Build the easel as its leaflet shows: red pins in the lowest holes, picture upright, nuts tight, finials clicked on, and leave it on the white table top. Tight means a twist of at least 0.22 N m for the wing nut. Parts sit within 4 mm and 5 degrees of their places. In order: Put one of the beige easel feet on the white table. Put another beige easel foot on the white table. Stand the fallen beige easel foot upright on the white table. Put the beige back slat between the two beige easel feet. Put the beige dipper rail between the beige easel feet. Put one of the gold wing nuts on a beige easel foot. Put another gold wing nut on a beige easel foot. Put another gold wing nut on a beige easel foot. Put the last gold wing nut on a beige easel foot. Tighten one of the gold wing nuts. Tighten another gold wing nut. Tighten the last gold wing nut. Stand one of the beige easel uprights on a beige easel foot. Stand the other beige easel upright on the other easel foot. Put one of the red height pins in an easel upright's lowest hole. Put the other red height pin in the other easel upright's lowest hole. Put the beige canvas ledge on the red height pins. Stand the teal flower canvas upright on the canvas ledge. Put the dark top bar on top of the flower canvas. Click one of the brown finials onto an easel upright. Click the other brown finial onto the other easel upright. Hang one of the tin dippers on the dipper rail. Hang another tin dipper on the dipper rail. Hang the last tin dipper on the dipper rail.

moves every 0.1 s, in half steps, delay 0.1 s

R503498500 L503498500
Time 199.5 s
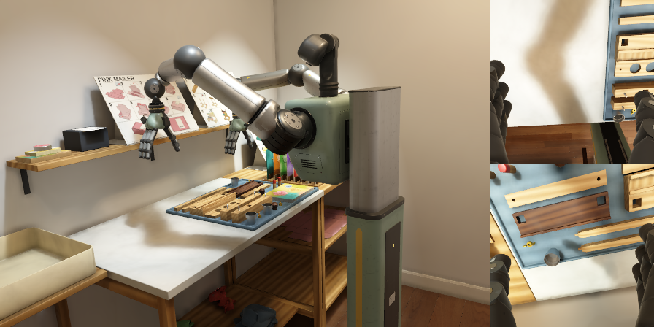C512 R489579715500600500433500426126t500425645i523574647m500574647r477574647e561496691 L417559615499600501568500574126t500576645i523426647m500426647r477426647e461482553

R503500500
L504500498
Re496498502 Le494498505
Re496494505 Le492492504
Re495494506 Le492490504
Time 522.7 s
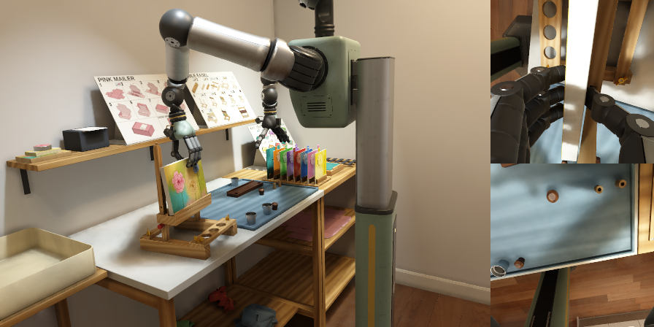C512 R526576702500600499567501574126t500399626i523601630m500601630r477601630e592481725 L446565585515598490411518541012t500518644i523488647m500488647r477488646e458460529

hold
R489510502500512500500t500501501r500499501 Lt500484493i500510496m500510495r500509496
R475522506500526500500t500505504i500496502m500496502r500495503 Lt500493498i500504499m500504499r500504499
R462536511500542500500t500508507i500492504m500492504r500491505 L501500498t500501500i500499500m500499500r500499500
R452546514500554500500t500511509i500489506m500489506r500489506
R444554518500562500500t500511509i500489507m500489507r500489507 Li500499500m500499500r500499500
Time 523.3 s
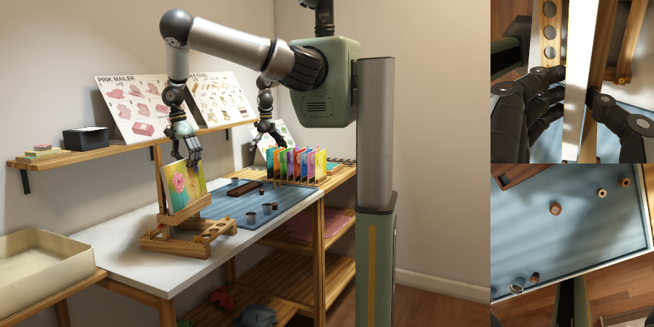C512 R518583704500600499586500551126t500405632i523593634m500593634r477592635e583483725 L446565585515598490411518541016t500520645i523486647m500486647r477487647e458460529

R441558518502566501500t500512509i500489508m500489508r500489508 Lt500501500
R439558517502566501500t500512508i500489508m500489508r500489508e427520490 Lt500502500i500498500m500498500r500498500
R441556518502566501500t500512507i500489507m500488507r500489507 Lt500506500i500493500m500493500r500493500
R440556519502568501500t500512505i500489505m500488505r500488505 Lt500510500i500489500m500488500r500488500
R441556518502566501500t500510504i500488504m500488504r500488503 Lt500508500
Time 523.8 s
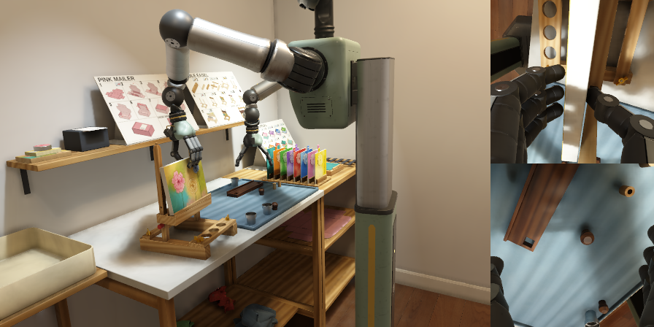C512 R503598709500600499600500496126t500420642i523578644m500578644r477578645e568487723 L446565585515598490411518541024t500523645i523482647m500482647r477482647e458460528

R442556516502562501500t500507502i500490502m500491502r500489501 Lt500504500
R448556516502558501500i500491501m500491501r500490500 Lt500501500
R462556511502544501500t500504500i500491500m500491500r500491500 Lt500499500
R475556506502530501500t500506500i500490500m500490500r500491500 L501496498
R488544503502516501500t500509500i500489500m500490500r500490500 L500478500
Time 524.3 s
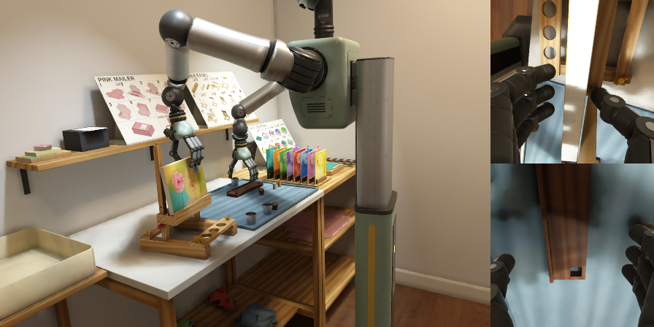C512 R488616714500600500584500446112t500431645i523560647m500560647r477559647e550501717 L446565585515598490411518541037t500529645i523475647m500474647r477474647e458460528

R497528500t500510500i500489500m500489500r500489500 L500458500
R501512498t500510500i500489500m500489500r500489500 L511442496
R504502498500500500500t500509500i500496500m500496500r500495500 L530434487
Rt500509500i500496500m500496500r500496500 L553438477
Rt500509499i500497500m500496500 L566450470e517470458
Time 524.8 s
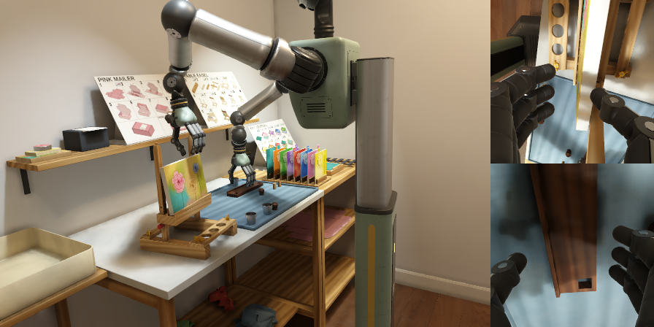C512 R488621714500600500583500444087t500444646i523548647m500549647r477547647e549504716 L452550583515598490411517541037t500528645i523475647m500474647r477474647e462453522

Rt500503500i500500499m500499500r500499500 L560462471e515476464
Rt500507500i500495500m500495500r500494500 L551470476e512484471
Rt500501500i500499500m500499500r500499500 L535480484e508492483
Rt500503500i500499500m500499500 L523486490
Rt500505500i500497500m500497500r500499500 L512492494
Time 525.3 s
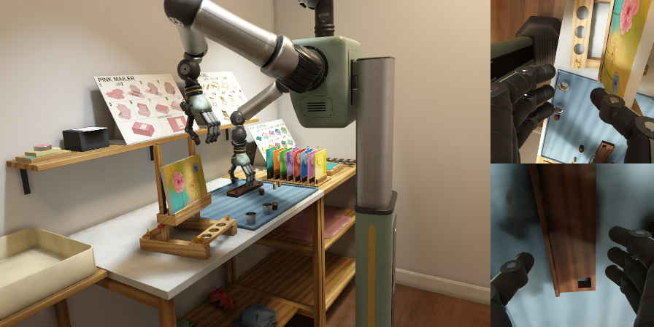C512 R488620714500600500583500444077t500450645i523545647m500545647r477544647e549504716 L464543578515598490411518541037t500528645i523474647m500474647r477474647e465448515

Rt500516499i500492500m500492500r500493500
Rt500502500i500501500m500501500r500501500
Ri500503500
hold
hold
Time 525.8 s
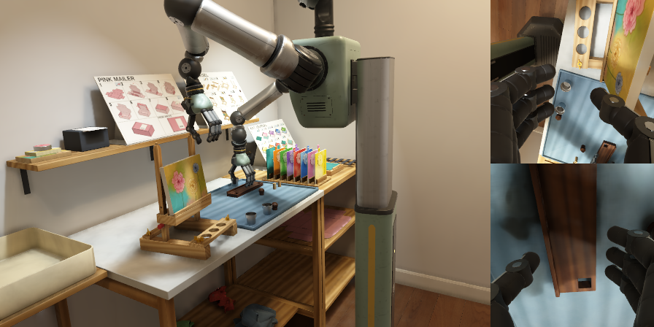C512 R488620714500600500583500444073t500454645i523544647m500545647r477544647e549504716 L464543578515598490411518541037t500528645i523474647m500474647r477474647e466448514

hold
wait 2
R500512500
R500526500500500503500
R500532497
R501530498
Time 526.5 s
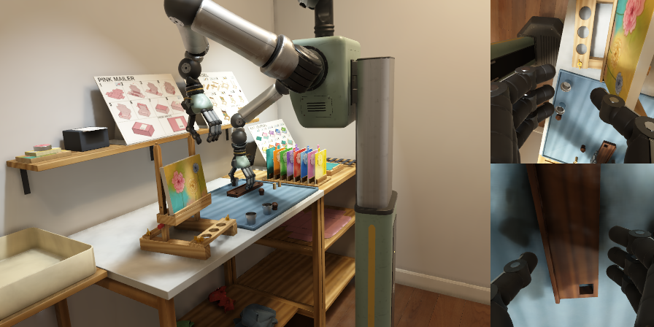C512 R488625714499600500583501444074t500454645i523545647m500545647r477545647e548507715 L464543578515598490411518541037t500528645i523474647m500474647r477474647e466448514

R502524497
R501516498
R501508498
hold
hold
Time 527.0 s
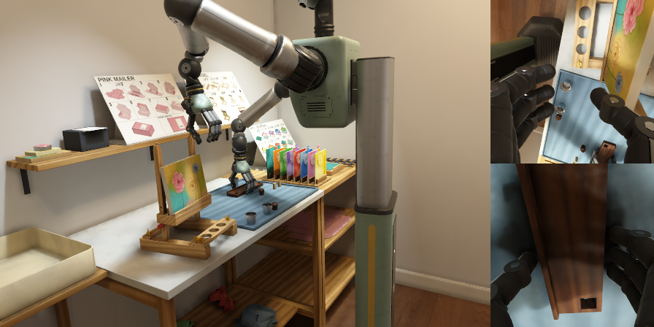C512 R488629714499600500583501444073t500454645i523545647m500545647r477545647e547509713 L464543578515598490411518541037t500528645i523474647m500474647r477474647e466448514

Rt500503500i500496500m500497500r500496500 Lt500503500i500496500m500497500r500497500
Rt500504500i500495500m500495500r500495500 Lt500506500i500493500m500493500r500493500
Rt500504500i500495500r500495500 Lt500509500i500490500m500491500r500490500
Rt500504500i500495500m500495500r500495500 Lt500511500i500489500m500489500r500489500
Rt500504500i500495500m500495500r500495500 Lt500512500i500488500m500489500r500489500
Rt500505500i500495500m500495500r500495500 Lt500513500i500488500m500488500r500489500
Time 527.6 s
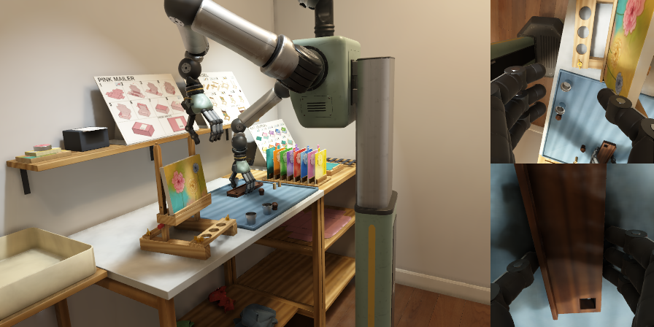C512 R488629714499600500583501444066t500458645i523540646m500541647r477539647e547509713 L464543578515598490411518541057t500537645i523463647m500463647r477463647e466448514

Rt500505500i500495500m500495500r500499500 Lt500513500i500488499m500488499r500488499
Rt500500499i500495500m500495500r500501500 Lt500511500i500490499m500490499r500490499
Ri500499500m500495500
Rt500500499m500499500 Li500497500m500497500r500497500
Rt500511499i500496500m500496500r500495500
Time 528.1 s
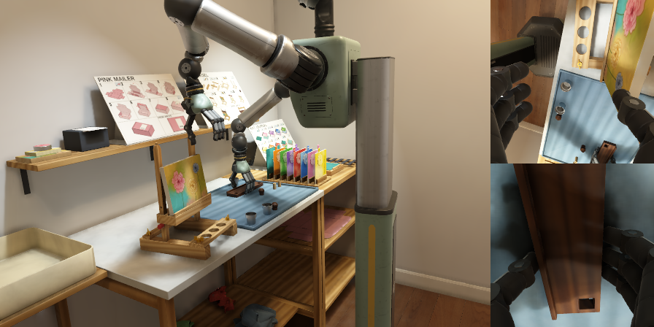C512 R488629714499600500583501444060t500459645i523537647m500537647r477538647e547509713 L464543578515598490411518541086t500552645i523449647m500449646r477449646e466448514

Rt500520497i500491499m500492499r500490499
Rt500526494i500487498m500487498r500487498
Rt500524494i500486498r500487498
Rt500524494i500485498m500485498r500485498
Rr500485497
R500486500
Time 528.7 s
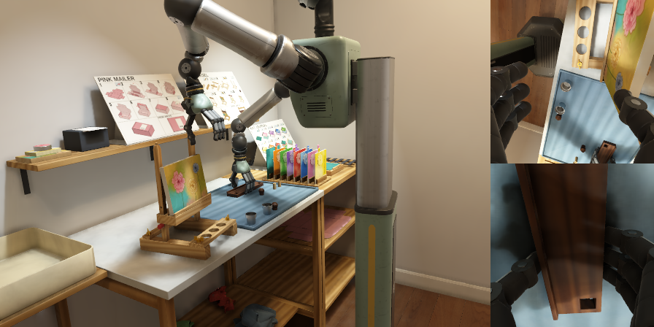C512 R488629714499600500583500444056t500463645i523537646m500537647r477537647e547509713 L464543578515598490411518541088t500553645i523448647m500448646r477448646e466448514

R500462500
R502438497499504502500
R503418492494510501500e518452516
R506424482486522502500
R507446468474540505500
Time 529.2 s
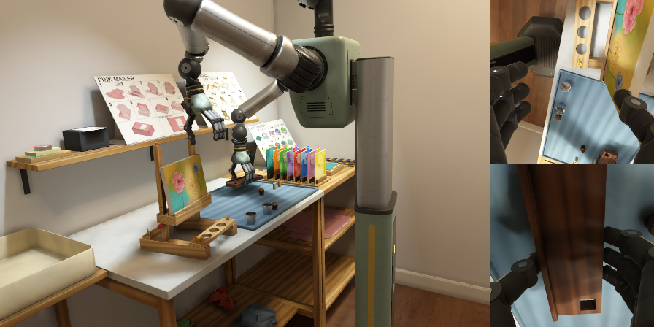C512 R488614712497600495577499437056t500463645i523537647m500537647r477537646e553500718 L464543578515598490411518541088t500553645i523448647m500448646r477448646e466448514

R512466458465552506500
R512470458461558508500
R513472457460558507500
R513472457461556505500
R514470455459554501500
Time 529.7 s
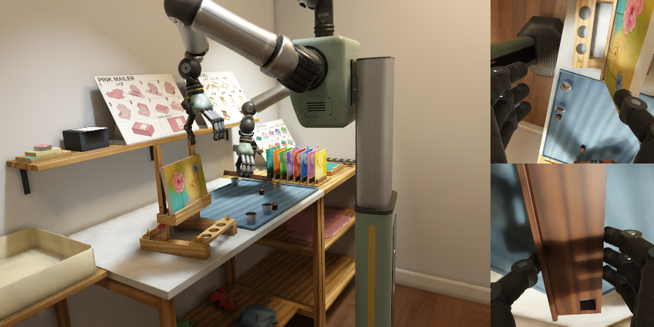C512 R490606701481592465536474411056t500463645i523537647m500537647r477537646e571503723 L464543578515598490411518541088t500553645i523448647m500448646r477448646e465448514

R512470454455552496500
R510470454452550494500
R510472454450546490500
R511472456448542486500
R511472456447542484500
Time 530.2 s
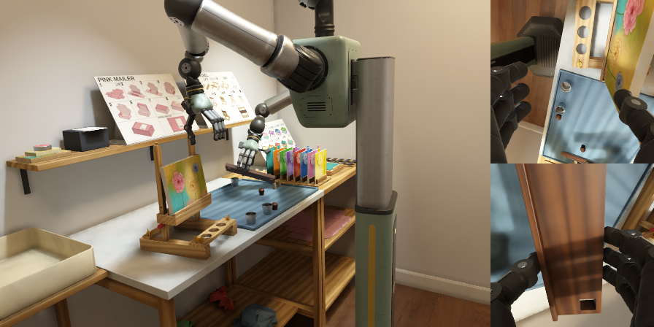C512 R493599689467575443497438421056t500463645i523536647m500536647r477536646e583507724 L464543578515598490411518541088t500553645i523448647m500448646r477448646e465448514

R512472454447542484500
R512472454445538483500
R512472454443532479500
R510472454441526475500
R510472454439522474500e509520494 L506500509508500496500
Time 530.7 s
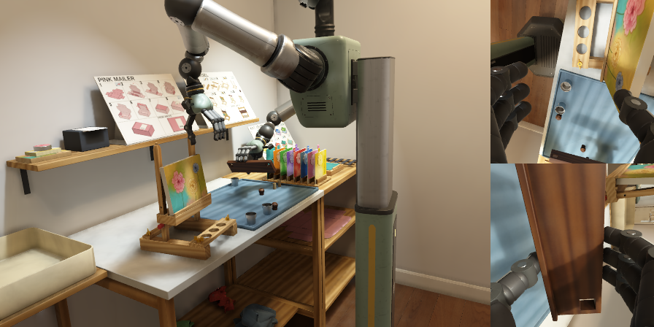C512 R495590676454543423459412475056t500463645i523536647m500536647r477536646e595513723 L464543578515598490411518541088t500553645i523448647m500448646r477448646e465448514

R510474454439520474500 L517504528517500491500
R511472453441518472500 L528508552532500484500
R511472453439516471500 L541510574546502480500
R511472453437512470500 L548512592555502474500
R509474452437506470500 L554514601561500473500e482580461
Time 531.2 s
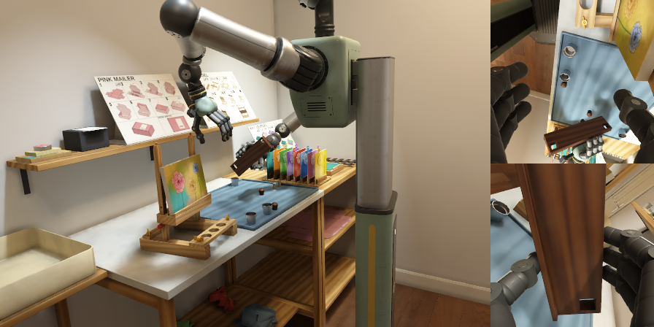C512 R498583665449513415439425526056t500463645i523536647m500536647r477536646e598518721 L471545593528595516414517547088t500553645i523448647m500448646r477448646e463456508

R508474453437498470500 L554516607563500473500e481588468
R508474453437494470500 L556516608565498474500e481598478
R508474453438490473500 L556518608567498475500e482602494
R508474456441490475500 L554516601564496479500
R508478460448492476500 L549518590553496483500
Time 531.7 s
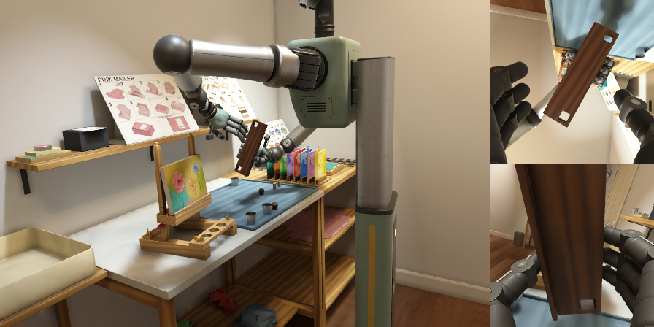C512 R500575653451477416421470554056t500463645i523536647m500536647r477536646e600533715 L486549623547562563417508555088t500553645i523448647m500448646r477448646e458480502

R508482466457492480500 L543518573534496488500
R507486475467494485500 L534518554520498493500
R505490484477496490500 L525514537
R504492488486498495500 L515510519
L508504506502498501500
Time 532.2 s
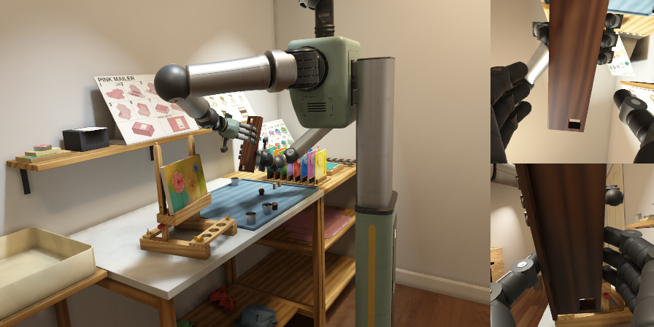C512 R501571646451458424416501554056t500463645i523536647m500536647r477536646e604546706 L495553640550542576416502555088t500553645i523448647m500448646r477448646e454497512

hold
hold
hold
hold
L510506510t500496500i500502500m500502500r500502500
L519514522501502498500t500493500i500505500m500505500r500506500
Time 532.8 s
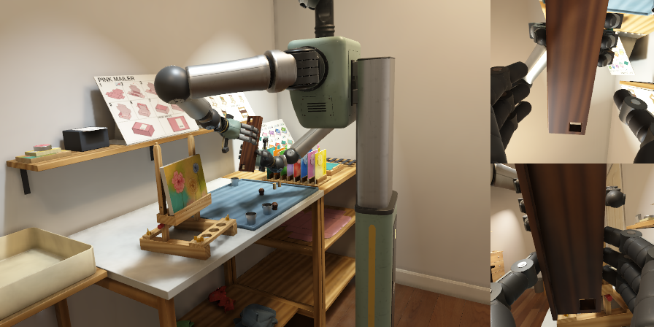C512 R501571646451457424416502554056t500463645i523536647m500536647r477536646e604546706 L495554640549542576416501554088t500553645i523448647m500448646r477448646e454498513

L524518528t500494500m500505500e494512538
L525518529t500497500i500505500m500505500r500506500
L520512523i500505500m500505500r500506500
L513508515t500499500i500505500m500505500r500505500
L506502505t500498500i500505500m500505500r500505500
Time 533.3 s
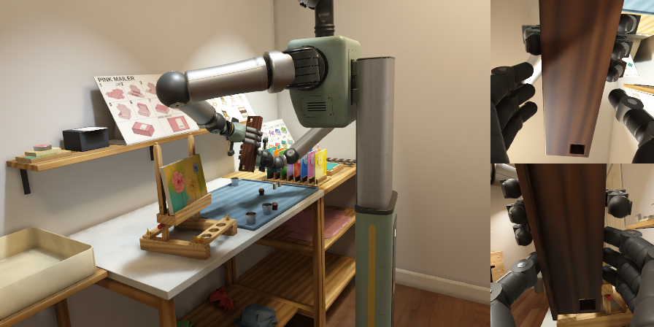C512 R501571646451457424416502554056t500463645i523536647m500536647r477536646e604545706 L501558648550541576416501555075t500548645i523455647m500455646r477457646e453502522

Lt500497500i500505500m500505500r500505500
Lt500496500i500505500m500505500r500505500
Li500505500m500505500r500505500
Lt500496500i500505500m500505500r500505500
Lt500495500i500505500m500505500r500500501
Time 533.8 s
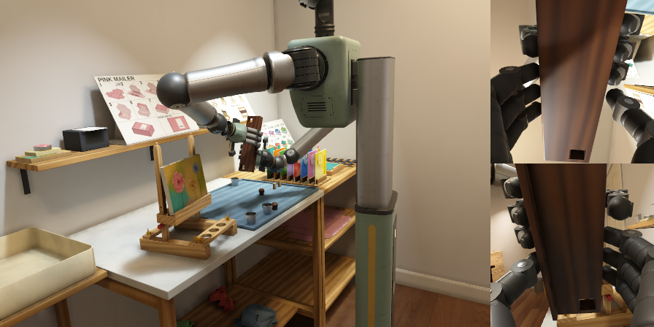C512 R501571646451457424416502554056t500463645i523536647m500536647r477536646e604545706 L501558648550541576416501555066t500545645i523461647m500461646r477462646e453502522

Lt500495500i500501500m500501500r500499500
Lt500495500m500499500
Lt500499500m500501500r500501500
Lt500491498i500507499m500507499r500506499
Lt500480496i500513498m500513498r500512498
Lt500473493i500517497m500517497r500515497
hold
Lt500473493i500517497m500517497r500516498
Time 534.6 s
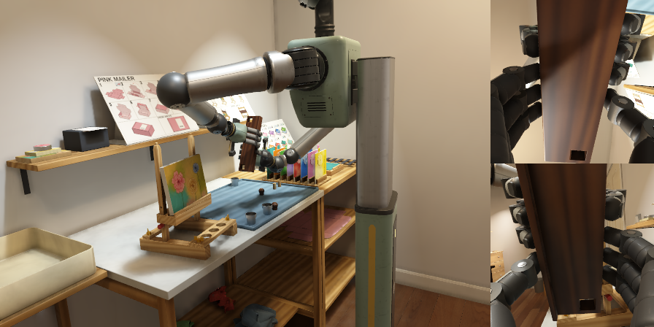C512 R501571646451457424416502554058t500462645i523537647m500537647r477537646e604545706 L501558648551541576416502555056t500538645i523464647m500464646r477464647e453502522

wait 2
Rt500512498i500492499m500493499r500493499
Rt500499500i500499500m500499500r500499500
Ri500501500m500501500r500501500
hold
Rt500499500i500501500m500501500r500501500
Ri500501500m500501500r500501500
Rt500495500i500504500m500505500r500504500
Rt500492500i500509500m500509500r500509500
Rt500489500i500510500m500510500r500510500
Rt500490500i500508500m500508500r500509500
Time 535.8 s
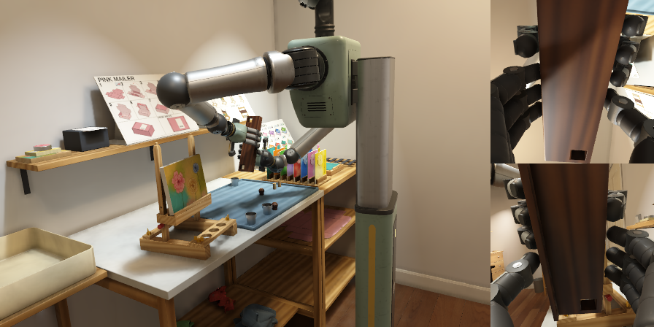C512 R501571646451457424416502554072t500456645i523545647m500545647r477545647e604545706 L501558648550541576416501555056t500538645i523464647m500465646r477465647e453502522

Rr500505500
hold
hold
hold
R507504508
R517514523
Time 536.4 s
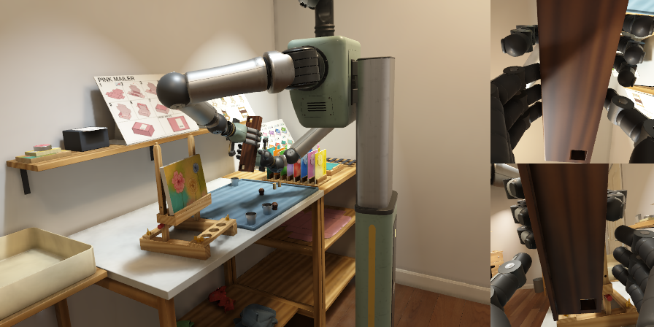C512 R501571646450457424416502554086t500448645i523550647m500551647r477551647e604545706 L501558648550541576416501555056t500538645i523464647m500465646r477465647e453502522

R530522540 L496492489
R540530553 L485482473
R529520565514502501500 L474462455493500502500
R503498572539504502500 L463436439483500509500
R481478578556504502500 L454418435476498515500e512402451
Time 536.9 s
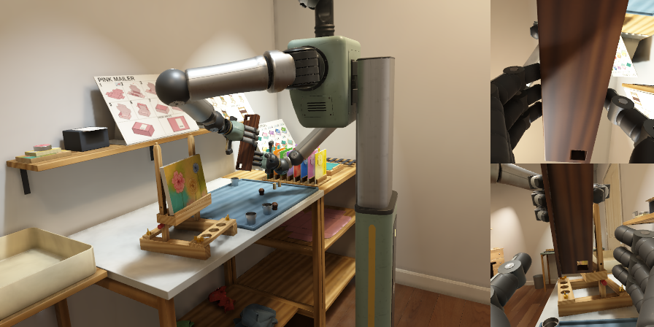C512 R508577661450464422417497555086t500447645i523550647m500551647r477551647e607538710 L497553642550545574416502554056t500538645i523464647m500465646r477465647e454493513

R472472577564504501500 L451412432471498515500e519394459
R474472571569504502500 L449412426467498517500e526394459
R480472565569502502500 L445418418464498520500
R492476557566496503500 L441430412461498521500
R500480550566492503500 L436440409459496521500
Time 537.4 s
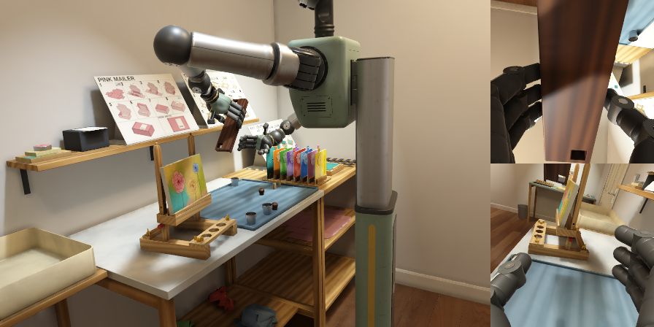C512 R501572679447508415419466547086t500447645i523550647m500551647r477551647e606514721 L484533624540569561415503552056t500538645i523464647m500465646r477465647e459471503

R504486544567488501500 L432450405457496523500
R510490540567484498500 L432462405458496526500e534420505
R515490537565478497500 L430476404458494526500e532424517
R519492532564474496500 L431494402455494526500e525438524
R524496528562472495500 L430514407458494526500e517454531
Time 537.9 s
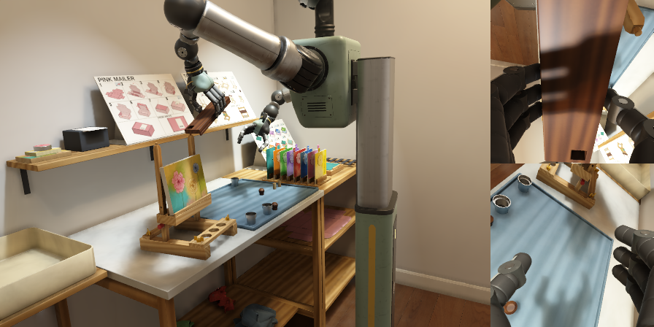C512 R503569693459561433416446503086t500447645i523550647m500551647r477551647e605500724 L463522596518594528411503546056t500538645i523464647m500465646r477465647e470449502

R529500525560470491500 L432532418462496524500e509466534
R535504520560468488500 L435542437470496520500e506470542
R543508513557466485500 L440544467480498513500e498480546
R552510507553464483500 L450536490488498509500
R557514501549466482500e468492506 L469526501
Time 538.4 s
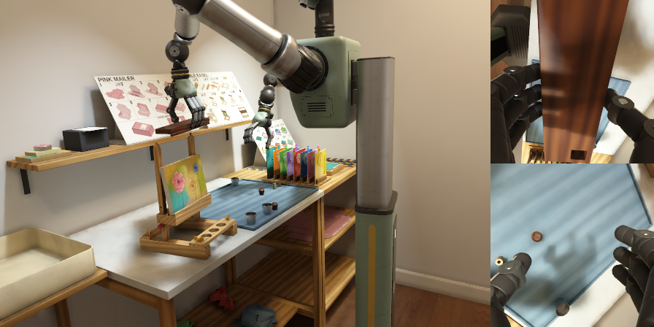C512 R513571700481593467419466453086t500447645i523550647m500551647r477551647e600498725 L446532580501600502409500542056t500538645i523464647m500465646r477465647e470443511

R555516497542470482500e468480506 L483514502
R546512495535474484500e468468506 L496504499
R536508495527480488500e469466504 Le498502506
R526506495517488491500e476472502
R515504497509494494500e482484501
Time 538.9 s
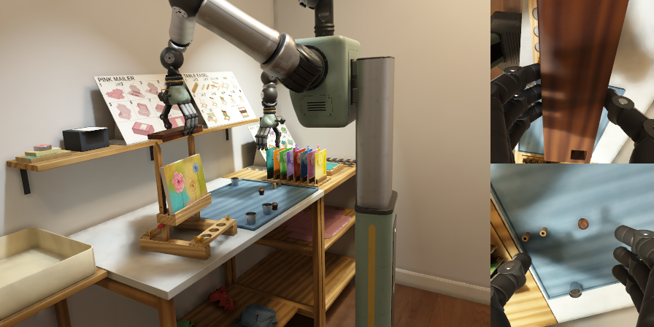C512 R526575701498600498431497428086t500447645i523550647m500551647r477551647e594490726 L442535581500600501409500542056t500538645i523464647m500465646r477465647e469444512

Re492492501
hold
R501498498500500500500
hold
R502498497
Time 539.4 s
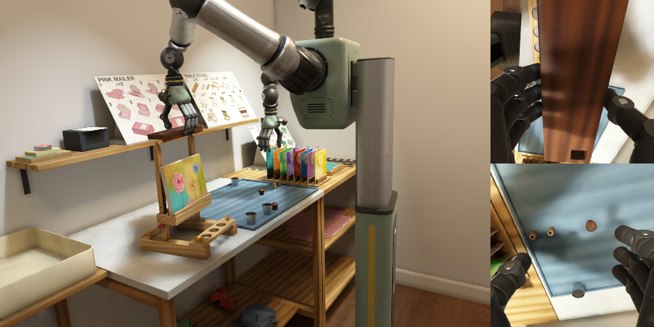C512 R527576702500600501432501426086t500447645i523550647m500551647r477551647e593489726 L442535581500600501409499542056t500538645i523464647m500465646r477465647e469444512

hold
R501498496 L502498497
hold
R502498497
L502498497
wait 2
L502502497
